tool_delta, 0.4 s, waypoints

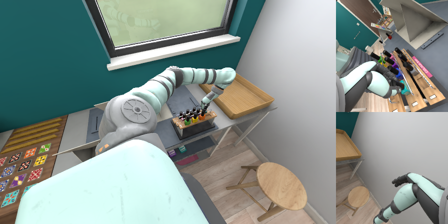R 505 115 -17, 0 100 0, 86 0 50, 81, tips 13 -10 103, 18 89 104, 3 90 105. L 198 517 460, 8 100 3, 84 -8 53, 12, tips 13 -26 105, 17 -51 106, 3 -49 105. Base. Head 60 48. Camera 673, -4 76 64, 100 6 0

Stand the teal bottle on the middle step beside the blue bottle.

R500500500 L500500500500500500505t500502500i500498500m500497500 B500500500 E499500
